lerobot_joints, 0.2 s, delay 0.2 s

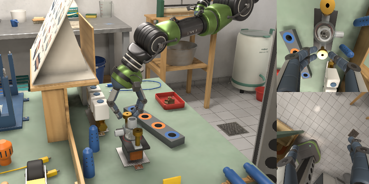R joints 55 -7 101 37 -111 53, 326 -441 173, 16 -7 -98, -24 -97 3, 126, tips 0 -75 146, 12 74 147, -12 74 147. L joints 52 6 78 15 -46 156, 394 586 122, 0 0 -100, 82 57 0, 29, tips 0 23 146, 12 -23 147, -12 -23 147. Torso joints 845. Base. Camera 121 1376 548, 27 -88 -39, -96 -29 1
{"right_j1.pos": 55.1, "right_j2.pos": -7.0, "right_j3.pos": 100.5, "right_j4.pos": 36.6, "right_j5.pos": -111.2, "right_j6.pos": 53.2, "right_grip.pos": 100, "right_thumb_x.pos": 0.0, "right_thumb_y.pos": -74.8, "right_thumb_z.pos": 145.6, "right_index_x.pos": 11.5, "right_index_y.pos": 73.6, "right_index_z.pos": 146.7, "right_middle_x.pos": -11.5, "right_middle_y.pos": 73.6, "right_middle_z.pos": 146.7, "left_j1.pos": 51.7, "left_j2.pos": 5.8, "left_j3.pos": 78.5, "left_j4.pos": 14.9, "left_j5.pos": -46.5, "left_j6.pos": 156.5, "left_grip.pos": 23, "left_thumb_x.pos": 0.0, "left_thumb_y.pos": 23.2, "left_thumb_z.pos": 145.8, "left_index_x.pos": 11.5, "left_index_y.pos": -22.8, "left_index_z.pos": 146.7, "left_middle_x.pos": -11.5, "left_middle_y.pos": -22.9, "left_middle_z.pos": 146.7, "t1.pos": 845.0, "forward.pos": 0.0, "left.pos": 0.0, "turn_left.pos": 0.0}

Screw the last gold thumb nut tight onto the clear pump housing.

{"right_j1.pos": 55.0, "right_j2.pos": -7.0, "right_j3.pos": 100.6, "right_j4.pos": 36.5, "right_j5.pos": -111.1, "right_j6.pos": 53.2, "right_grip.pos": 100, "right_thumb_x.pos": 0.0, "right_thumb_y.pos": -74.8, "right_thumb_z.pos": 145.6, "right_index_x.pos": 11.5, "right_index_y.pos": 73.6, "right_index_z.pos": 146.8, "right_middle_x.pos": -11.5, "right_middle_y.pos": 73.6, "right_middle_z.pos": 146.7, "left_j1.pos": 51.6, "left_j2.pos": 5.9, "left_j3.pos": 78.4, "left_j4.pos": 14.9, "left_j5.pos": -46.4, "left_j6.pos": 156.6, "left_grip.pos": 23, "left_thumb_x.pos": 0.0, "left_thumb_y.pos": 23.3, "left_thumb_z.pos": 145.8, "left_index_x.pos": 11.5, "left_index_y.pos": -22.7, "left_index_z.pos": 146.6, "left_middle_x.pos": -11.5, "left_middle_y.pos": -23.1, "left_middle_z.pos": 146.8, "t1.pos": 845.0, "forward.pos": -0.1, "left.pos": 0.2, "turn_left.pos": 0.0}
